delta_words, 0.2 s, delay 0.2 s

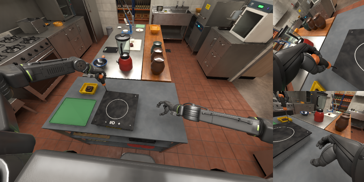R 153 550 275, -52 85 -5, -11 -1 99, 44, tips 13 11 105, 20 68 105, 6 68 105, -8 34 55, -18 33 50. L -253 470 482, -2 100 -1, -60 -2 -80, 25, tips 13 -19 104, 20 -57 105, 5 -57 105, -9 -36 47, -18 -35 43. Base. Head 6 52. Camera 722, 0 78 62, 100 0 0

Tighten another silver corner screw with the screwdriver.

R left 1 tipaway 0t500500500i500500500r500500499l500500500 L down 1 away 1 cw 49 tipright 1 close 15t501480494i499509498m500510497r500500500l500500500 B500500500
